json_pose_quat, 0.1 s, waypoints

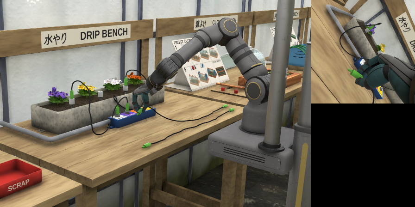R 424 269 105, 10 -17 -98, 99 8 9, 7, tips 12 29 104, 20 49 105, 5 48 105. Base. Camera -608 1555 580, 58 -77 -26, -80 -61 3
{"arm": {"position": [0.424, 0.269, 0.105], "rotation": [0.096, 0.676, 0.730, -0.028], "gripper": 0.007, "thumb": [0.012, 0.029, 0.104], "index": [0.020, 0.049, 0.105], "middle": [0.005, 0.048, 0.105]}, "base": [0.000, 0.000, 0.000]}

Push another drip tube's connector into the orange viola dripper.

{"arm": {"position": [0.477, 0.224, 0.138], "rotation": [0.231, 0.626, 0.741, -0.072], "gripper": 0.000, "thumb": [0.014, 0.048, 0.096], "index": [0.018, 0.040, 0.102], "middle": [0.005, 0.042, 0.101]}, "base": [0.000, -0.001, 0.000]}
